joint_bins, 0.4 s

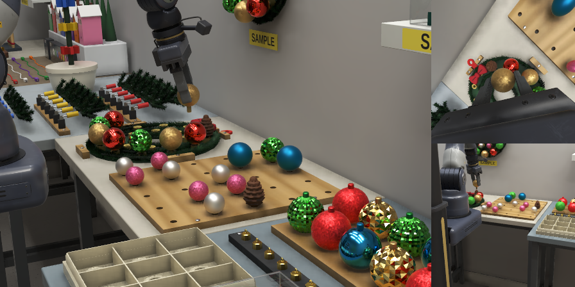R joints -15 32 96 -7 39 50, 515 105 117, 25 -1 -97, -50 -86 -12, 49. Torso joints 474. Base. Camera -32 -1342 423, 37 89 -26, 92 -40 -4

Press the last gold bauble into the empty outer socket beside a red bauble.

82 133 120 113 136 185 106 128 128 128 128
